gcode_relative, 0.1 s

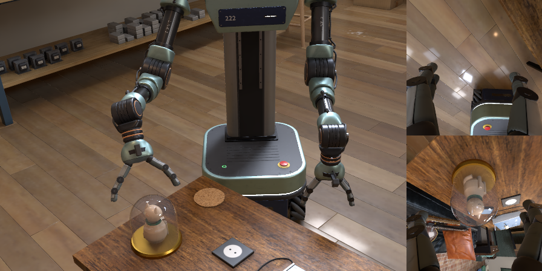R 677 -328 139, 53 22 -82, -37 93 0, 126, tips 0 -91 136, 12 89 137, -12 89 137. L 532 211 -17, 0 0 -100, 0 -100 0, 126, tips 0 75 145, 12 -74 147, -12 -74 147. Camera 1790 -79 937, -87 -6 -49, -4 100 -6

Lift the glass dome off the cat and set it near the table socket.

T1 G91 G1 X9.6 Y4.1 Z-12.1
T1 M100 (thumb) 0.0 2.3 1.7
T1 M100 (index) 0.0 -2.3 1.5
T1 M100 (middle) 0.0 -2.3 1.5
